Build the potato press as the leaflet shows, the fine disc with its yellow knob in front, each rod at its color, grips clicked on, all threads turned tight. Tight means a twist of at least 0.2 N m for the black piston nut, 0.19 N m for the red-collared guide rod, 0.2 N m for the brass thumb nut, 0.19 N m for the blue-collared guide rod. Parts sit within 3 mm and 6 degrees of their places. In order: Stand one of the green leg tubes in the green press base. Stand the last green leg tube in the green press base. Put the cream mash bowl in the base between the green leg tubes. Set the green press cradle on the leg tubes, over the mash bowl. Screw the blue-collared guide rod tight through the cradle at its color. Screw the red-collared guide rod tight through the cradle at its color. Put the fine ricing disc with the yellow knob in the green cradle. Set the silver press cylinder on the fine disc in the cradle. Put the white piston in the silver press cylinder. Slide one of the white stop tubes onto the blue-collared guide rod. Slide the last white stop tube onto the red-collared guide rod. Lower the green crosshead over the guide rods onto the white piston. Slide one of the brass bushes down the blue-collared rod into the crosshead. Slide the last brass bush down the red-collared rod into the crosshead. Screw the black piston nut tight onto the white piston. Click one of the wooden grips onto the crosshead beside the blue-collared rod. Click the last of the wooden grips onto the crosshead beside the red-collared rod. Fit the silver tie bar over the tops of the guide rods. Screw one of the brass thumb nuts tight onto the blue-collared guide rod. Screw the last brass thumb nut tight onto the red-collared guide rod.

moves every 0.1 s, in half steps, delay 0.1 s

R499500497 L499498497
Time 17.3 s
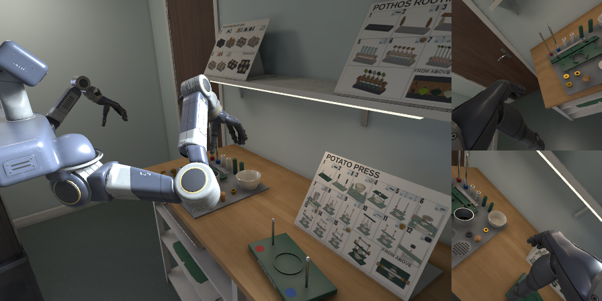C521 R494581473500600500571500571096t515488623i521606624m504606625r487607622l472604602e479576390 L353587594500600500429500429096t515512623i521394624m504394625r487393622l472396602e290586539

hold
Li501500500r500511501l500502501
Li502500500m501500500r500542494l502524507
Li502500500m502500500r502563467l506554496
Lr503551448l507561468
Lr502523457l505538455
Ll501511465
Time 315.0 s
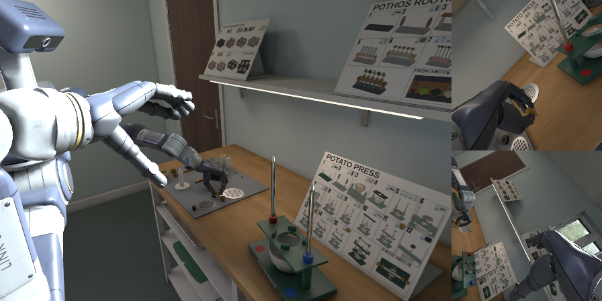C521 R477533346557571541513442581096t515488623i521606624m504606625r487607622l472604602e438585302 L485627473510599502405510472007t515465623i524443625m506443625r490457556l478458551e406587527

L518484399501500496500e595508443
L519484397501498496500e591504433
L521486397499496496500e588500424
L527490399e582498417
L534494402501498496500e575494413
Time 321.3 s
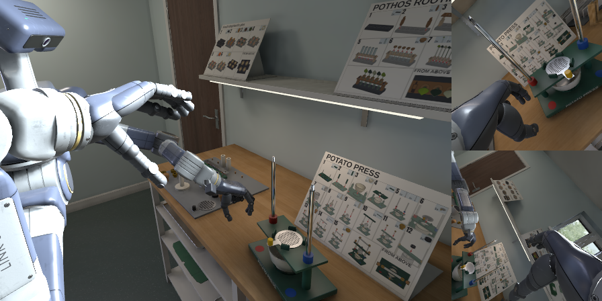C521 R477533345557571541513442580096t515488623i521606624m504606625r487607622l472604602e438585302 L502629443512599503406513467051t515486625i524420625m506420625r490460566l479461559e436588501

L456508597t500508500i500492500m500492500e428506573
L459508598499500504500i500495500e421502569
L463506599499500504500t500509500i500492500m500492500e419498562
L467506601499500504500i500494500m500494500e417496555
L471506602499500504500t500508500i500492500m500493500e417490548
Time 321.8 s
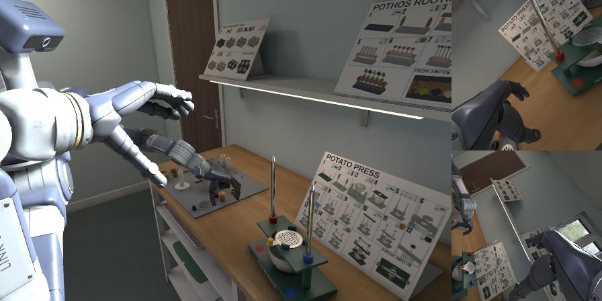C521 R477533345557571541513442580096t515488623i521606624m504606625r487607622l472604602e438585302 L490631473508600502406509467076t515498625i524408626m506408625r490460566l479461559e410589524

L473506603499500504500t500507500i500493500m500493500e417488540
L475506603499498504500t500507500i500494500m500493500e422486533
L477506602499498504500t501507499i500494499m500492500e428482527
L477506602499500504500e432480522
L478506604i500497499e437478517
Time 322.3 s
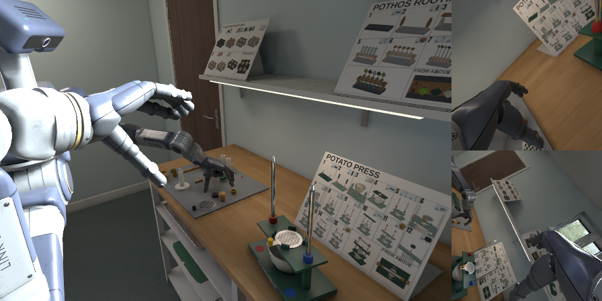C521 R477532346557571541513442581096t515488623i521606624m504606625r487607622l472604602e438585302 L483633501504600501406505467096t515509624i524398625m506397625r490460566l479461559e388585533

L478504604499498502500i500498500e445478514
L479504603499498504500e455478510
L481504603e462480507
L479504603499500502500e467478506
L477506602499500502500e473478506
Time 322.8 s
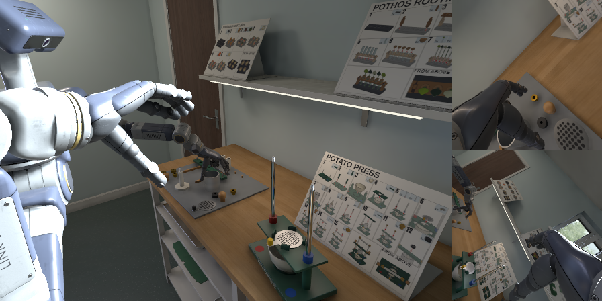C521 R477532346557571541513442581096t515488623i521606624m504606625r487607622l472604602e438585302 L478635530502600500406502466096t515510624i524396625m506396625r490460566l479461559e375579536

L477506596499500502500
L479504584
L483502564
L487502540
L491500520
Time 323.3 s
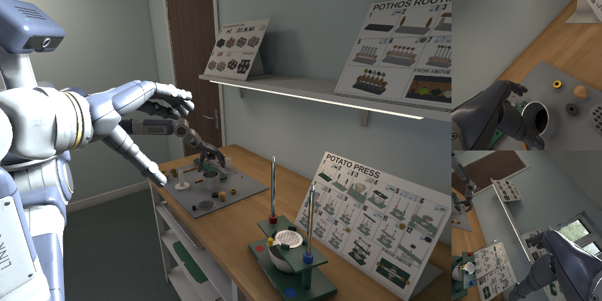C521 R477532346557571541513442581096t515488623i521606624m504606625r487607622l472604602e438585302 L474636551501600499406500466096t515510624i524396625m506396625r490460566l479461559e370577536

L496500507
hold
L499500497499500502500
hold
L498498499
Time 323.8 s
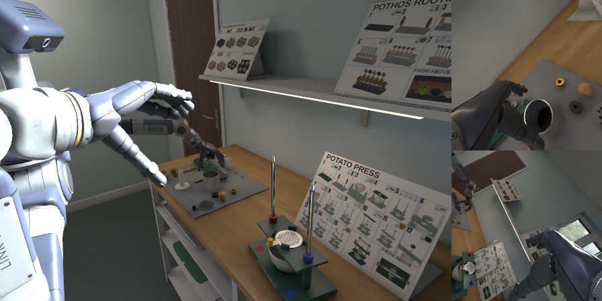C521 R477532346557571541513442581096t515488623i521606624m504606625r487607622l472604602e438585302 L473637552500600499406500466096t515510624i524396625m506396625r490460566l479461559e371577536

L498502499
L497510497
L497522497502500501500e503504499
L497536497e503510497
L497540497
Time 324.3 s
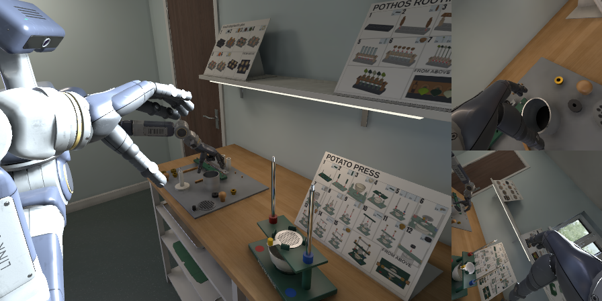C521 R477532346557571541513442581096t515488623i521606624m504606625r487607622l472604602e438585302 L473641551500600500406500466096t515510624i524396625m506396625r490460566l479461559e371579536

L496536499
L498528499
L498520499
L498512499
hold
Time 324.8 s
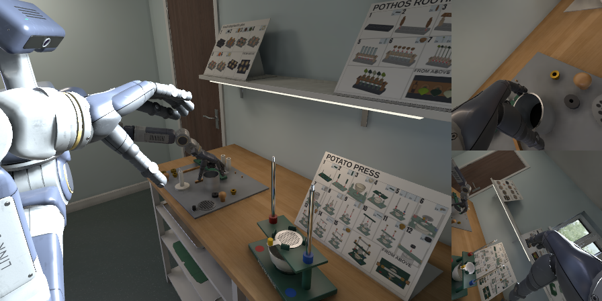C521 R477532346557571541513442581096t515488623i521606624m504606625r487607622l472604602e438585302 L473649551499600500406499466096t515510624i524396625m506396625r490460566l479461559e372583534

hold
Lt500494501i500504501m500504500
Lt500486501i500512501m500512500
Li500512500m500512500
Lt499491500i500510500m500511500
Lt499504500i500499500m500505500
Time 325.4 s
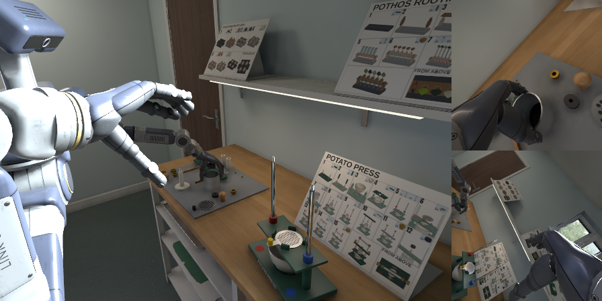C521 R477532346557571541513442581096t515488623i521606624m504606625r487607622l472604602e438585302 L473649551499600500406500466076t516498625i524407626m506407625r490460566l479461559e372583534

Lt500498500i499500500m500501500
Lt501491500i500503500m500502500r500500499l500500499
Lt501485500i500506500m500505499r500500497l501500497
Lt500487500i500506500m500507499
L498492499t499487500i500507500m500509499r500500497
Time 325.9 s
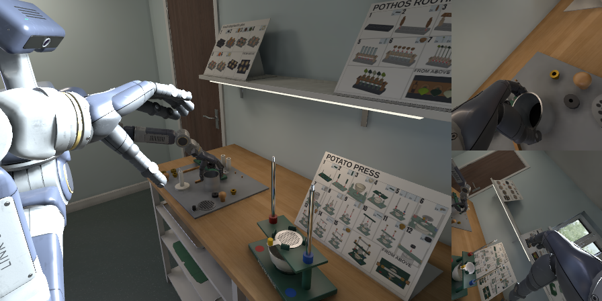C521 R477532346557571541513442581096t515488623i521606624m504606625r487607622l472604602e438585302 L473649551499600500406500466074t516497625i524408626m506408625r491460564l479461557e372583534

L498484499r500500497l501500498
L498472499t500487500l500500498
L496466499m500507500r500500497l500500498
L496470499r499500497l500500498
L498478499e503484505
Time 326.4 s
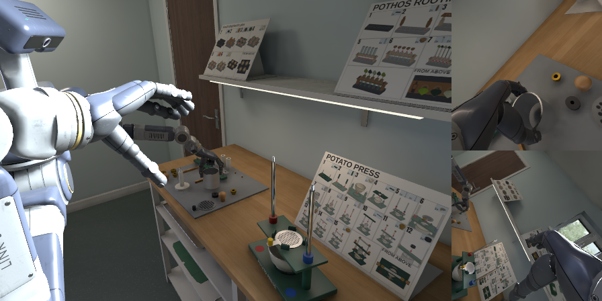C521 R477532346557571541513442581096t515488623i521606624m504606625r487607622l472604602e438585302 L473643551500600500406500466074t515498624i524409625m506409625r491460560l479461554e371580535

L498488499r500499498l500499498
hold
hold
Lr499499499l500499499
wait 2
L499498497i499506500r500498499l500499499
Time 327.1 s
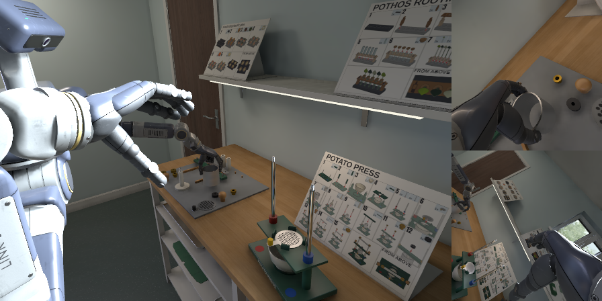C521 R477532346557571541513442581096t515488623i521606624m504606625r487607622l472604602e438585302 L473641551499600500406500466074t515498624i524409625m506409625r490459557l478459551e371579536

hold
L499498497
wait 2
L498490493
L497482482
L500474460
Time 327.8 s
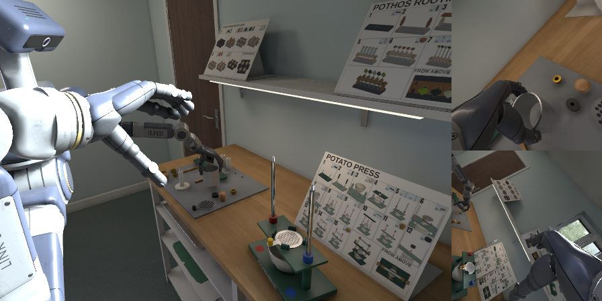C521 R477532346557571541513442581096t515488623i521606624m504606625r487607622l472604602e438585302 L473640550499600500406500466074t515498624i524409625m506409625r490457556l478458551e370578536

L502472437500502500500
L505474415500504500500e510494503
L506478403500504500500e516496503
L508478397500504500500e525502502
L510480398e534506500
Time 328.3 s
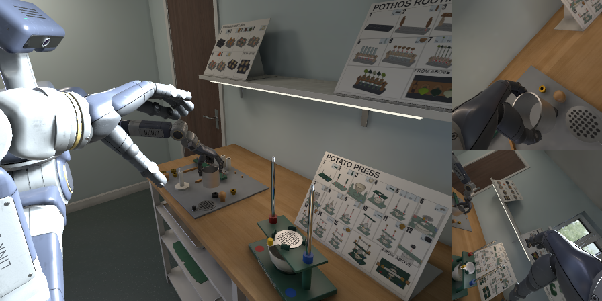C521 R477532346557571541513442581096t515488623i521606624m504606625r487607622l472604602e438585302 L474634529500600501405500468074t515498624i524409625m506409625r490457556l478458551e373578536

L512480399500502500500e544508500
L512480399500504500500e553506498
L513480401e563506495
L517478403500502500500e574502493
L520478401
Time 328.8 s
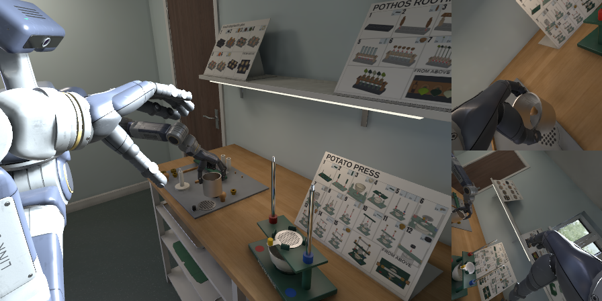C521 R477532346557571541513442581096t515488623i521606624m504606625r487607622l472604602e438585302 L478629501500600501404500471074t515498624i524409625m506409625r490457556l478458551e388579535

L520478401501502503500
L522478400e595498474
L525478403500502500500e596494464
L529476406t502487501i499507501e594494457
L529476404e595492447
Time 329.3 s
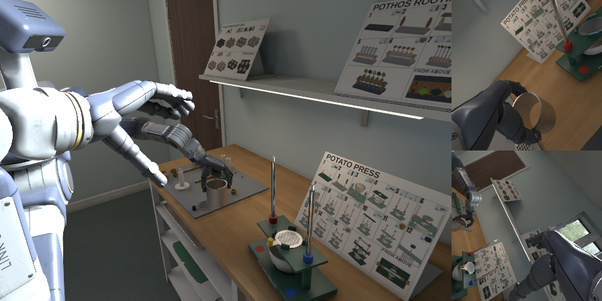C521 R477532346557571541513442581096t515488623i521606624m504606625r487607622l472604602e438585302 L485623474499600501404499472074t515498624i523409625m506409625r490457556l478458551e414579526

L533476406e594488438
L536476409501498498500e588484432
L539476412t499486500e582480424
L545474414500498500500e572482422
L551476416500498500500e565480416
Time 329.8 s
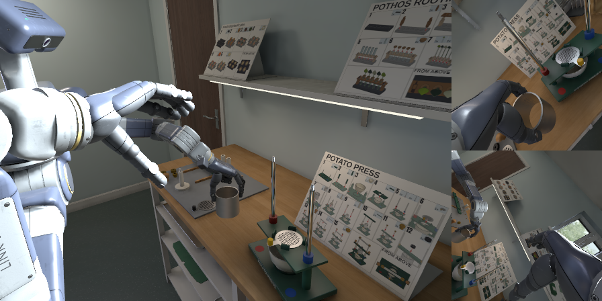C521 R477532345557571541513442581096t515488623i521606624m504606625r487607622l472604602e438585302 L495617450499600502404500471074t516498625i523409626m506409625r490457556l478458551e434576512

L554476419e558476414
L560478425501498498500e550474411
L567480431499496497500e542474411
L576486441499496497500
L583494452
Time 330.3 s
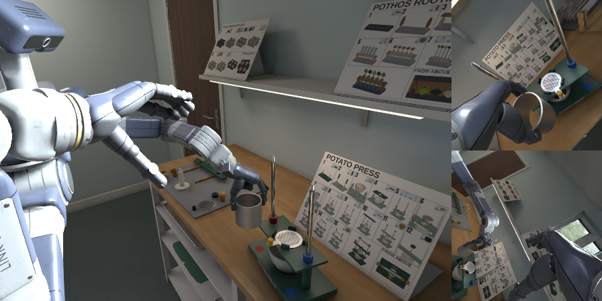C521 R477533345557571541513442581096t515488623i521606624m504606625r487607622l472604602e438585302 L512612428499600502405499468074t515498625i523409626m506409625r490457556l478458551e449569487

L586502467501498498500
L585510484
L570514498
L550516508
L526518511
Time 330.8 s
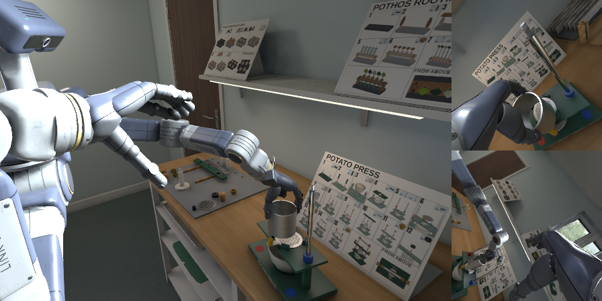C521 R477533345557571541513442581096t515488623i521606624m504606625r487607622l472604602e438585302 L535613419498600503406499467074t515498625i523409626m506409625r490457556l478458551e453565464

L508520509
L500514506
hold
hold
L497496501500498500500
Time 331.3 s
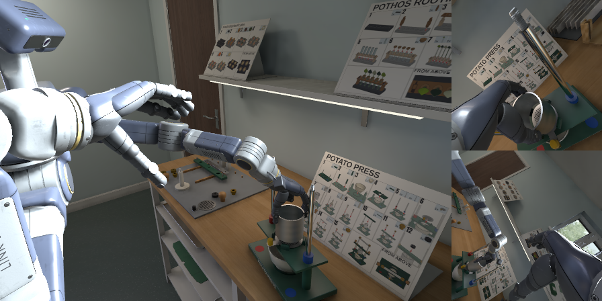C521 R477532346557571541513442581096t515488623i521606624m504606625r487607622l472604602e438585302 L539618420499600503406500467074t515498625i523409626m506409625r490457556l478458551e453567461

hold
L495496503
hold
hold
hold
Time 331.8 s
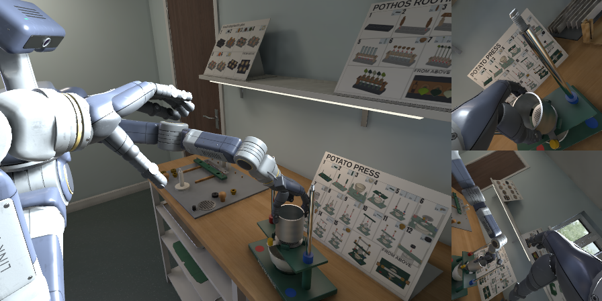C521 R477533345557571541513442580096t515488623i521606624m504606625r487607622l472604602e438585302 L539617420499600503406500466074t515498625i523409626m506409625r490457556l478458551e453567461

Lt499486500m501507499
hold
L495498503
hold
hold
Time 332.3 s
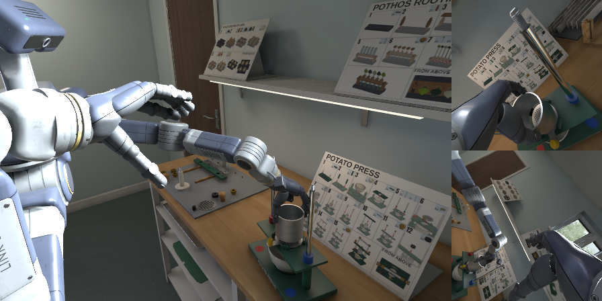C521 R477533345557571541513442580096t515488623i521606624m504606625r487607622l472604602e438585302 L539618420499600503406500466074t514498625i523409626m507409625r490457556l478458551e453567461

hold
L497498503498500499500
L497500503496500499500
L497502503494500498500
L497502503
L497504503
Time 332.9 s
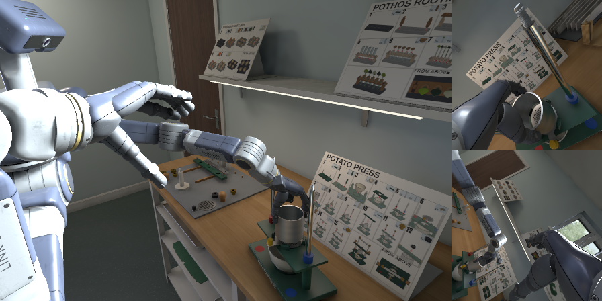C521 R477533345557571541513442581096t515488623i521606624m504606625r487607622l472604602e438585302 L539618420500600500406500466074t514498625i523409626m507409625r490457556l478458551e453568463

L495504503
L496504501
L497504501t501486500
L497506501
L497508503
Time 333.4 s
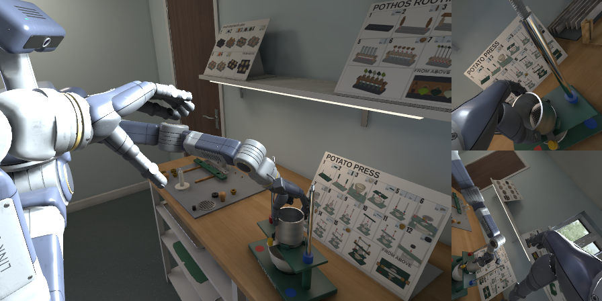C521 R477533345557571541513442580096t515488623i521606624m504606625r487607622l472604602e438585302 L539620420500600500406500466074t514498625i523409626m507409625r490457556l478458551e453569463

L495506503
L495504503
hold
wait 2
L497498501t501493500i500503500m500504500
Lt499500500i500501500m500501500
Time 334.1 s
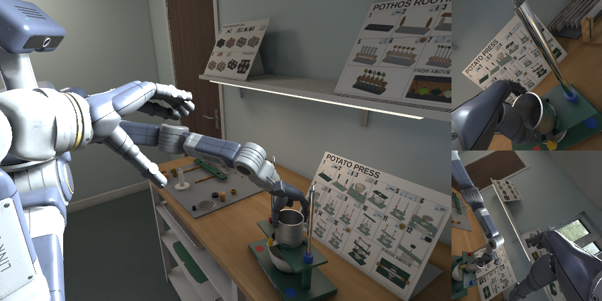C521 R477533345557571541513442581096t515488623i521606624m504606625r487607622l472604602e438585302 L539622420500600500406500466074t515498624i523409626m507409625r490457556l478458551e452570463

Lt500501500i500498500m500498500
Lt500502500i500497500m500497500
Lt500503500i500496500m500496500
Lt500507500i500492500m500492500r500501502l500501501
Lt500507500m500492500r500503503l501503503
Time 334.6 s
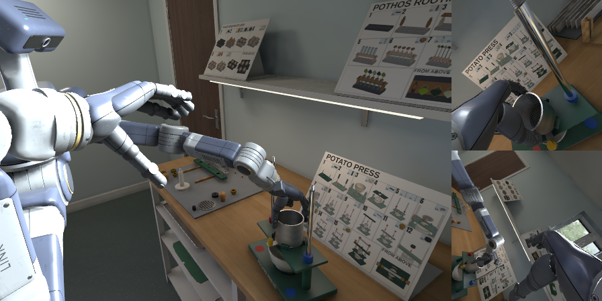C521 R477533345557571541513442581096t515488623i521606624m504606625r487607622l472604602e438585302 L539622420500600500406500466085t514503624i524403626m507404625r490457556l478458551e452570463

Li500495500r500501505l500501504
Lr500501504l500501503
Ll501501506
L495492503r500500502e499492502
L495482503r500500502e501484504
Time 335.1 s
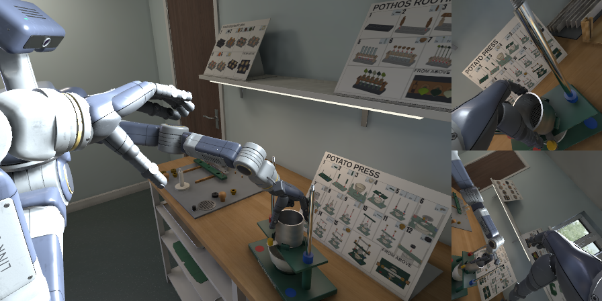C521 R477533345557571541513442581096t515488623i521606624m504606625r487607622l472604602e438585302 L539622420500600500406500466095t514508624i524398626m507398625r490459562l479461557e452570463

L497460503r500500502
L496436505t501500500r500500502
L493416508r500500502
L491402514r500500502
L491396522498502499500
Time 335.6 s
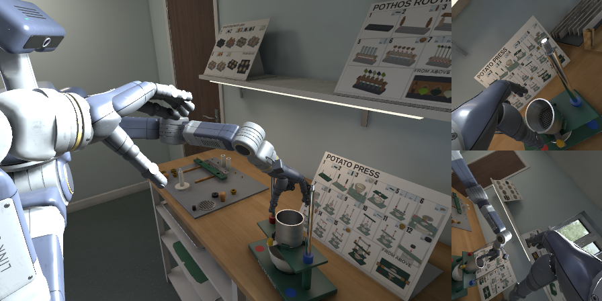C521 R477533345557571541513442580096t515488623i521606624m504606625r487607622l472604602e438585302 L538606421500600500406500466095t515508624i524398626m507398625r490459565l479461559e453563465

L488398532e501452528
L483404547500502500500t500498501m500501500e498452537
L476412560t500493501i500501500m500503500r500500499l500500499
L467432574500502500500t500496500r500501500l500499500
L459452586500504500500i500503500m500505500
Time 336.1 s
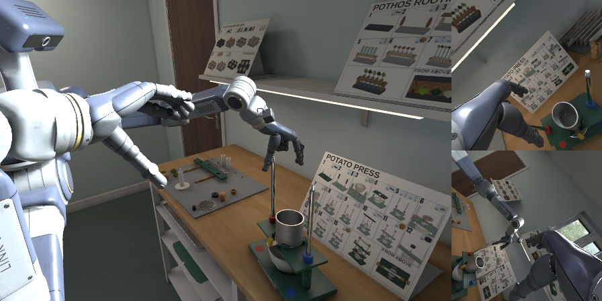C521 R477533345557571541513442580096t515488623i521606624m504606625r487607622l472604602e438585302 L533579436501600499405501468089t515504625i524399626m507401625r490460565l479461559e452550480

L452472594i500504500m500505500r500500501l500500501e471498594
L448492594499504502500m500505500
L446510594t500493499i500509499m500505500
L443522591i500503500m500505500
L442528588500502500500t500492500i500503500m500505500e446530581
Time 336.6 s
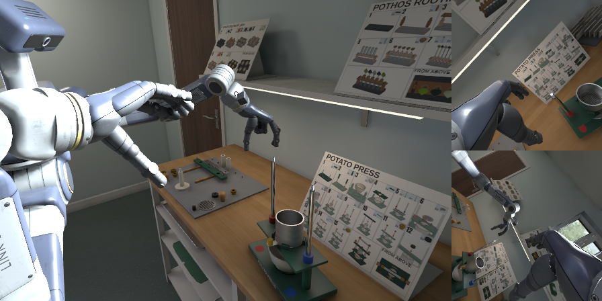C521 R477532346557571541513442581096t515488623i521606624m504606625r487607622l472604602e438585302 L521577459501600499404500470077t515499625i524408626m507407625r490460566l479461560e444553501

L440532586i500505500m500505500
L439536583t500495500i500504500m500505500
L438538581i500503500m500504500
L437542578t500497500i500504500m500505500e422538557
L437542576t500497500e421536548
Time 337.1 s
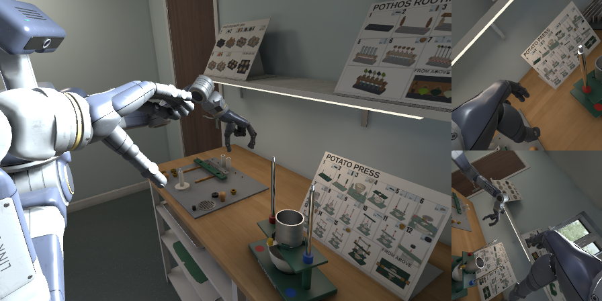C521 R477532345557571541513442580096t515488623i521606624m504606625r487607622l472604602e438585302 L503588484501600499404501471062t515491625i523413626m507416625r490460566l479461560e422566525

L435544576t500496500i500504500m500505500e415540542
L433544575i500504500e411542534
L433542575t500496500i500504500m500504500e410542525
L434544573500498500500t500496500i500505500e406542518
L432544572t500496500i500505500m500504500e405540509
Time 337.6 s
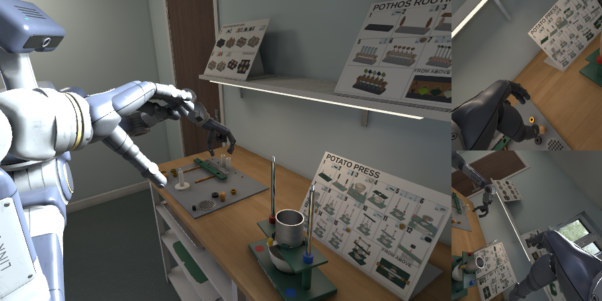C521 R477532346557571541513442581096t515488623i521606624m504606625r487607622l472604602e438585302 L486600505501600499404501471050t515486625i523420626m507422625r490460566l479461560e396578534

L430542572500498500500t500496500i500505500e403536502
L430540572t500496500i500505500m500504500
L431540570500498500500t499500500i500501500m500501500
L429540569t500496499i500503499m500503499r500500499l500500499
L427540569501498503500t500498500i500501500m500501500r499500500l501500500e414526474
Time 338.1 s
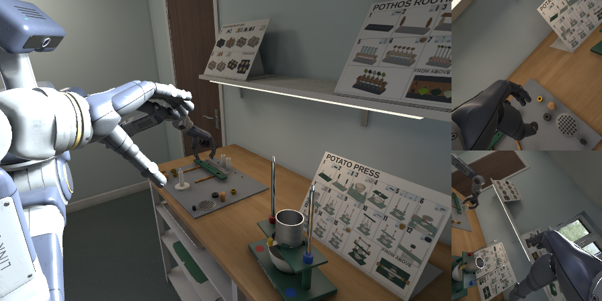C521 R477532346557571541513442581096t515488623i521606624m504606625r487607622l472604602e438585302 L467612525501600499405501469041t515482624i523425625m506426625r490460566l479461560e369589531

L427538569t500496500i500503500m500502500r500500499l500500499e417520471
L428538571500498500500t500492499i500505500m500504500r500500498l500499498e425520465
L428536571t499500500i501500500m500499500r500500501l500500501e432518463
L426536571500498500500t500502500i500498500m500498500r500500501l500500501e440514464
L430534565
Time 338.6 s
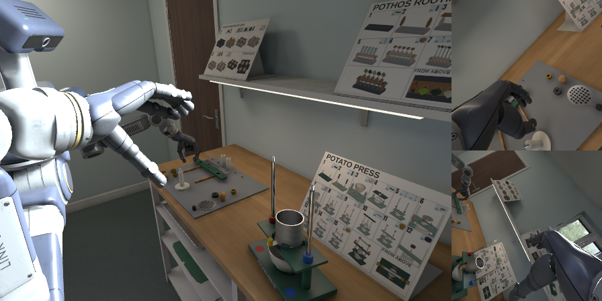C521 R477532346557571541513442581096t515488623i521606624m504606625r487607622l472604602e438585302 L447623544501600499405501467036t515478624i524428625m506427625r490460566l478461560e348594521

L439530558500498500500
L452524545
L469516530
L482508515
hold
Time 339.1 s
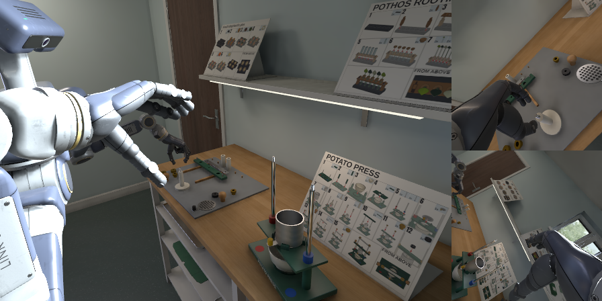C521 R477532346557571541513442581096t515488623i521606624m504606625r487607622l472604602e438585302 L436629555501600499406501467038t515479624i523426625m506426625r490460566l478461560e342596516

hold
hold
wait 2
L499500497
hold
hold
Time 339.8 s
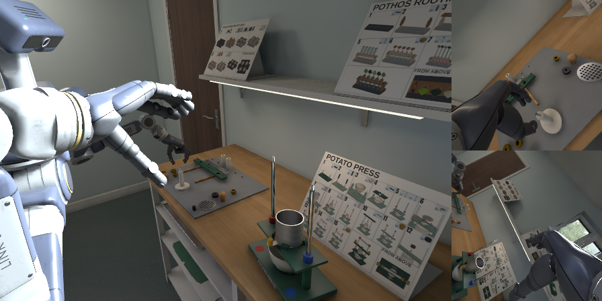C521 R477532346557571541513442581096t515488623i521606624m504606625r487607622l472604602e438585302 L436629555501600499406501467038t515479624i523426625m506426625r490460566l478461560e342596516

hold
L498508499
L498518499502500501500
L497534497e499510491
L499546497502498501500
L498544499
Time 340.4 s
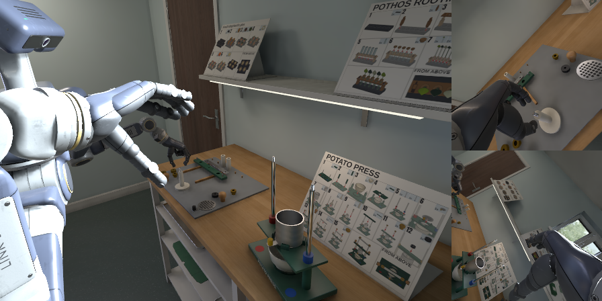C521 R477532346557571541513442581096t515488623i521606624m504606625r487607622l472604602e438585302 L436635555500600500406500467038t515479624i523426625m506426625r490460566l478461560e342599514

L498534499
L498524499500500500500
L498518499
hold
L496502499
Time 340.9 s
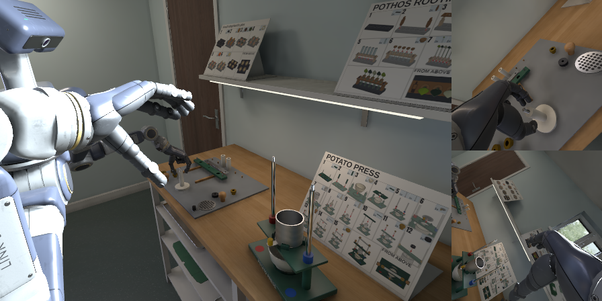C521 R477532346557571541513442581096t515488623i521606624m504606625r487607622l472604602e438585302 L436643555500600500406500466038t515479624i523426625m506426625r490460566l478461560e343602512

hold
Lt500492500i500508500m500508500
Lt500488500i500512500m500511500
Lt500489500i500512500m500512500
Lt500499500i500502500m500501500
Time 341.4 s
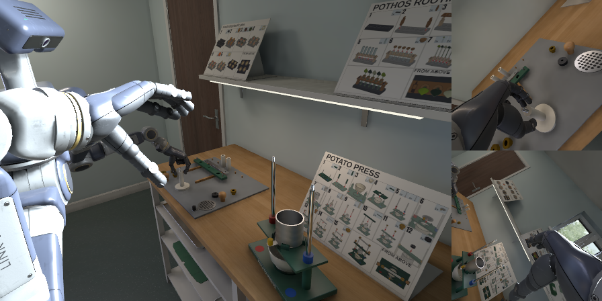C521 R477532346557571541513442581096t515488623i521606624m504606625r487607622l472604602e438585302 L436643555500600500406500466021t515471624i524435626m506435625r490460566l478461560e343602512

Lt500495498i500502499m500502499r500500499l501500499
Lt501489496i499505498m499504498r500500497l501500497
Lt501484495i499508497m499508497
L498498499t501487497i499508498r500500497l501500497
L498494499t501488497r500500497l501500498
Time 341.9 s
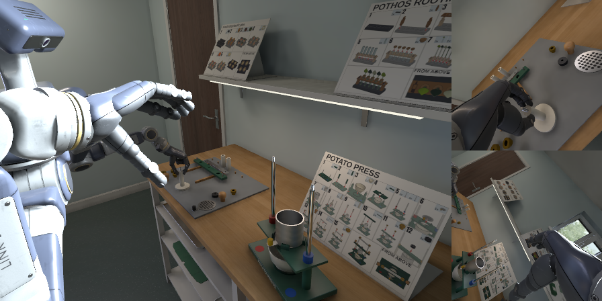C521 R477532346557571541513442581096t515488623i521606624m504606625r487607622l472604602e438585302 L436643555500600500406500466014t515467623i524438625m506438624r490460563l479461557e343602512

L498488499l501500498
L498478499r500500497l500500498
L498470499l500500498
L499468497
L498474499t501487496r500499498l500499498
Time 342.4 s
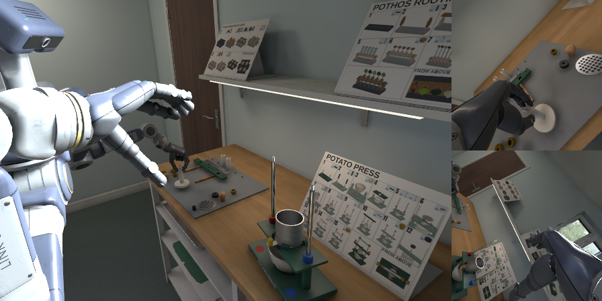C521 R477532346557571541513442581096t515488623i521606624m504606625r487607622l472604602e438585302 L436637555500600501406500466014t515467624i524438625m506438624r490460559l479461554e343600513

L498484499
hold
Lr499499498l500499499
hold
hold
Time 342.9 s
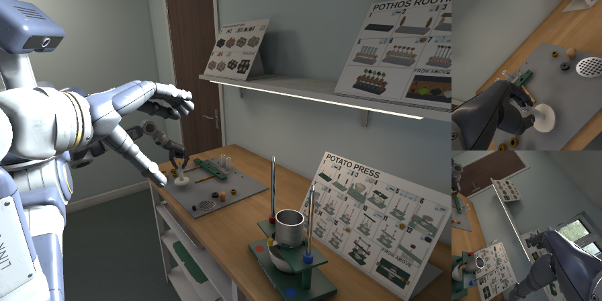C521 R477532346557571541513442581096t515488623i521606624m504606625r487607622l472604602e438585302 L436635555500600500406500466014t515467624i524438625m506438624r490459557l478459552e343599514

L504490495m500505498r500498499l500499499
L511480487e503488511
L526472473e511486518
L543468459e524490525
L560466446500498500500e541492530
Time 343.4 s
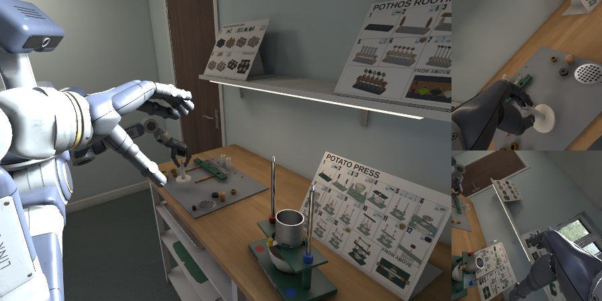C521 R477532346557571541513442581096t515488623i521606624m504606625r487607622l472604602e438585302 L441631551500600500406500466014t515467624i524438625m506438624r490457556l478458551e344598516

L569464438e552490534
L572466433500498500500e562488537
L574468434e570488538
L574468436500498500500e579486534
L574466436e585482530
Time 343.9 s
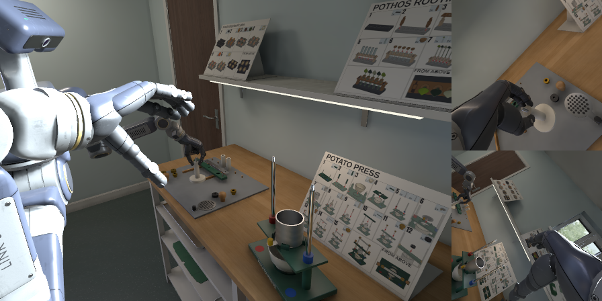C521 R477532346557571541513442581096t515488623i521606624m504606625r487607622l472604602e438585302 L463621532499600501407500464014t515467624i524438625m506438625r490457556l478458551e364594527

L574468436499498497500e591480524
L576468436e594476520
L576468436e599474513
L576468436e602472504
L576468436e601470495
